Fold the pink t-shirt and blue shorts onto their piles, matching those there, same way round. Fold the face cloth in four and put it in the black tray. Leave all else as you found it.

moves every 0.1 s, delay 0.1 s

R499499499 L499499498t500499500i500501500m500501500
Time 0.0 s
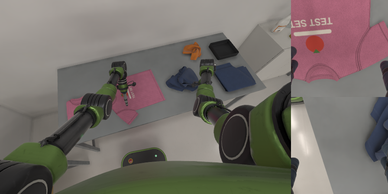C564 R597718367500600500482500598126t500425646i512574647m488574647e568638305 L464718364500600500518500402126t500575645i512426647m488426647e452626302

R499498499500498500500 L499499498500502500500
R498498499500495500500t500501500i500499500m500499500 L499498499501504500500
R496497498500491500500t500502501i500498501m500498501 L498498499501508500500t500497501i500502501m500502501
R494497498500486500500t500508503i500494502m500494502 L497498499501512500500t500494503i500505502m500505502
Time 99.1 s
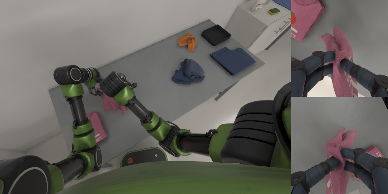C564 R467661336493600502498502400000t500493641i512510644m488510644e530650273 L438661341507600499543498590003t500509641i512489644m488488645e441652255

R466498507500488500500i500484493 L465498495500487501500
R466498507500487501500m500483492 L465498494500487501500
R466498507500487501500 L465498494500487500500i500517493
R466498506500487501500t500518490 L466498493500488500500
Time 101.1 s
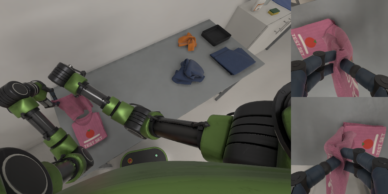C564 R408661339494600497562501421000t500494641i512509644m488510644e496628287 L382661325507600503477499597003t500508641i512489645m488488645e432652252

R491500497 L492499494500497501500
hold
hold
hold
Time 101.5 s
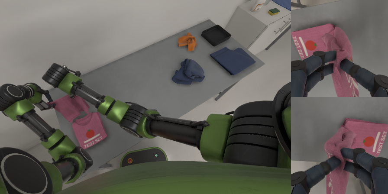C564 R403661338495600496565501424000t500494641i512509644m488510644e493625288 L378661323506600503473498596002t500508641i512489645m488488645e431652251

hold
R501499499
hold
hold
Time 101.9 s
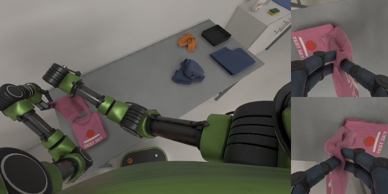C564 R403661338494600496565501424000t500494641i512509644m488510644e493625287 L378661323506600503473498596002t500508641i512489645m488488645e431652251

hold
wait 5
R502499500 L501499500
R503499503 L503499502 B499500502
R505499506 L504499506500501500500 B498500505
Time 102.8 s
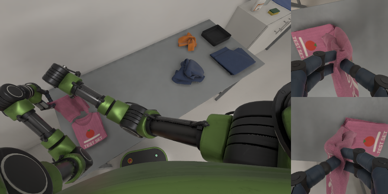C564 R403661338494600496565501424000t500494641i512509644m488510644e493625287 L378661323506600503473498596002t500508641i512489645m488488645e431652251

R508498509501501500500 L506499510 B496500507
R510498512501502500500 L508498514500502500500 B495500510
R512499515500503500500 L510498518500503500500 B494500512
R514499518500504500500 L512498521500503500500 B493500514
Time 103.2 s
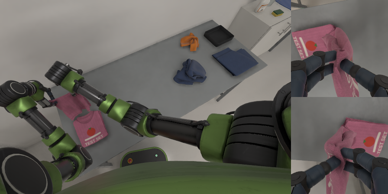C564 R405661341494600497564501423000t500494641i512509644m488510644e494625289 L380661327506600503475499597002t500508641i512489645m488488645e431651253

R516499522500504500500 L514499525501504500500 B491500516
R518499524500504500500 L515499528501504500500 B491500519
R520499526500505500500 L517499530501505500500 B490500520
R522499528500505500500 L519499532500505500500 B489500521
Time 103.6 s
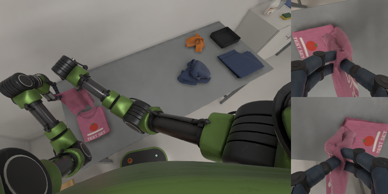C564 R411661350494600497559501420000t500494641i512509644m488510644e496625292 L385661337506600503480499598002t500508641i512489645m488488645e429650258

R524499530500506500500 L521499534500505500500 B489500522
R525499530501506501500 L522499535500506500500 B489500523
R526499531501506500500 L523499536501506500500 B488500524
R526499530500506500500 L524499536501506500500 B488499524
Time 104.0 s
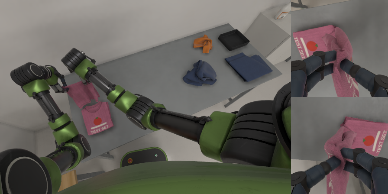C564 R419662361494600497554501416000t500494641i512509644m488510644e500626296 L392662349506600502487499599002t500508641i512489645m488488645e428648265

R527498529500506500500 L525498535501506500500 B488499524
R528498529500506500500 L526498534500506500500 B488500523
R528499528500505500500 L526498533500505500500 B489500523
R527499526501505500500 L524499532501505500500 B489500522
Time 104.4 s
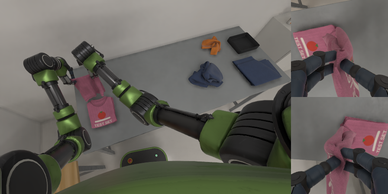C564 R427661370493600498548501412000t500494641i512509644m488510644e502626300 L399661360507600501493499600002t500508641i512489645m488488645e429646272

R525499525501505500500 L523499530501505500500 B490500521
R525499522500505500500 L522499527501505500500 B490500519
R523499520500504500500 L521498524500504500500 B491500517
R521499518500504500500 L520499522500504500500 B492500515
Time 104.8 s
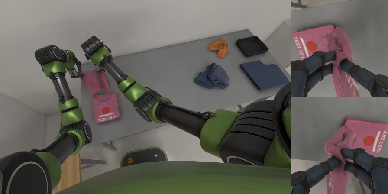C564 R435661378493600498543501410000t500494641i512509644m488510644e506626304 L407661371507600502499499600002t500508641i512489645m488488645e430643278

R519499515 L518499519 B494500513
R516499513500503500500 L515499516501503500500 B495500511
R513499510 L512499512 B496500509
R510499507500502500500 L509498508501502500500 B497500507
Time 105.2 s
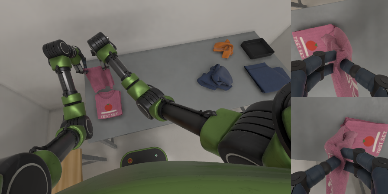C564 R441661384493600498539501408000t500494641i512509644m488510644e508626306 L412662377507600501503499600002t500508641i512489645m488488645e431641283

R507499503 L506498504
B499500501
R503499500
hold
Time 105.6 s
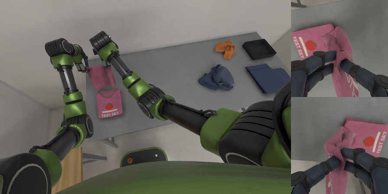C564 R442661385493600498538501408000t500494641i512509644m488510644e509626306 L414661379507600502504498600002t500508641i512489645m488488645e431640284

L501499499
hold
hold
hold
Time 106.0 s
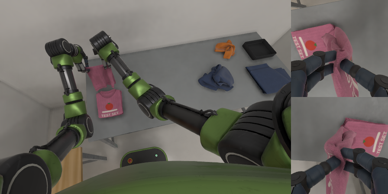C564 R442661385493600498538501408000t500494641i512509644m488510644e509626306 L414661379507600502504498600002t500508641i512489645m488488645e431640284

hold
hold
hold
hold
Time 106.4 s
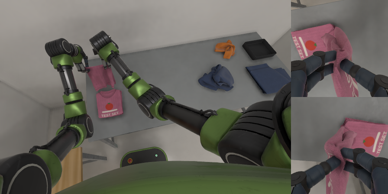C564 R442661385493600498538501408000t500494641i512509644m488510644e509626306 L414661379507600502504498600002t500508641i512489645m488488645e431640284

R501500504501500501500 L500500503501500500500
R499502509503500501500 L499502509503500500500
R498504516505500502500 L497504516505500501500
R497507520506500502500 L496507521507500501500
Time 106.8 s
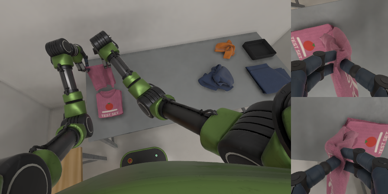C564 R442662388493600500538503408000t500494641i512509644m488510644e509626307 L414662381507600503504496600002t500508641i512489645m488488645e431640284

R496510523507500503500 L495509523508500501500
R496512524508500503500 L495512524508499501500
R496514521508501503500 L496514521508499501500
R498516517507501503500 L497516517507499501500
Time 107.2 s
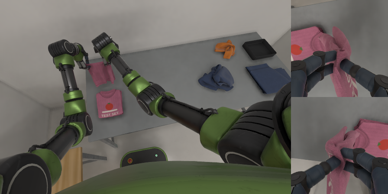C564 R440666396490599508538511408000t500494641i512509644m488510644e508624309 L411666389506599512504488599002t500508641i512489645m488488645e431639285

R499518510506500502500 L499518510506500501500
R500519505505500502500 L500520505506500501500
R501523500505500501500 L501523501505500501500
R502527498504500501500 L501526498505500501500
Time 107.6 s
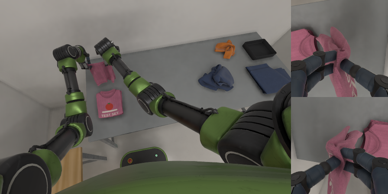C564 R439672400488598515537518409000t500494641i512509644m488510644e508623309 L411672393505598518504481598002t500508641i512489645m488488645e431639285

R502529496504500501500 L501528497504500501500
R502528496 L502529495
R502524495503500501500 L502524495503499501500
R503520493503500501500 L503520492
